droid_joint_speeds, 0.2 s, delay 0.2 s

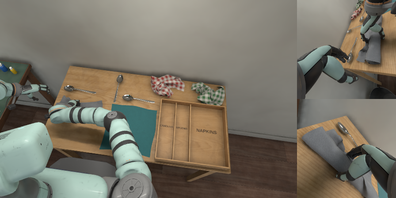R joints 78 -7 -88 63 61 -92 127, 439 178 13, 0 0 -100, 100 -1 0, 43, tips 13 12 104, 18 66 105, 3 69 105. L joints 14 67 -13 105 103 -59 -13, 460 332 102, 9 -10 -99, -70 70 -14, 49, tips 13 -9 104, 18 -70 105, 3 -70 105. Torso joints 269. Base. Camera 56 -245 985, 47 3 -88, 13 -99 3

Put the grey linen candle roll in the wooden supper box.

[0.00, 0.00, 0.00, 0.00, 0.00, 0.00, 0.00, 0.74, 0.002, 0.014, -0.006, 0.001, -0.015, -0.004, 0.000, -0.014, -0.001, 0.00, 0.00, 0.00, 0.00, 0.00, 0.00, 0.00, 0.39, 0.000, 0.000, 0.000, 0.000, 0.000, 0.000, 0.000, 0.000, 0.000, 0.000, 0.000, 0.000, 0.00]
